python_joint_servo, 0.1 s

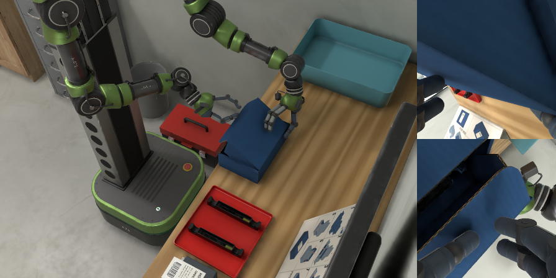R joints -58 -8 88 -59 -70 28, 465 69 145, 92 35 -16, -17 74 65, 14, tips 0 -15 145, 12 16 147, -12 16 146. L joints 2 24 56 22 -63 -125, 624 92 97, -6 -81 -59, 55 46 -69, 77, tips 0 48 145, 12 -46 147, -12 -47 147. Torso joints 759. Base. Camera 1010 -932 1522, -33 49 -80, 86 50 -5
right.servo_j([-1.013, -0.146, 1.534, -1.032, -1.218, 0.483])
right.gripper.move(0.014)
right.move_thumb(0.000, -0.015, 0.145)
right.move_index(0.012, 0.016, 0.147)
right.move_middle(-0.012, 0.016, 0.146)
left.servo_j([0.036, 0.422, 0.973, 0.379, -1.105, -2.185])
left.gripper.move(0.077)
left.move_thumb(0.000, 0.048, 0.145)
left.move_index(0.012, -0.046, 0.147)
left.move_middle(-0.012, -0.047, 0.147)
torso.move(0.759)
base.move(0.000, 0.000, 0.000)

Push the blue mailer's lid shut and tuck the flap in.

right.servo_j([-0.922, -0.165, 1.459, -1.164, -0.969, 0.540])
right.gripper.move(0.016)
right.move_thumb(0.000, -0.018, 0.145)
right.move_middle(-0.012, 0.016, 0.147)
left.servo_j([0.033, 0.419, 0.977, 0.372, -1.101, -2.178])
left.gripper.move(0.076)
left.move_thumb(0.000, 0.049, 0.145)
left.move_index(0.012, -0.042, 0.147)
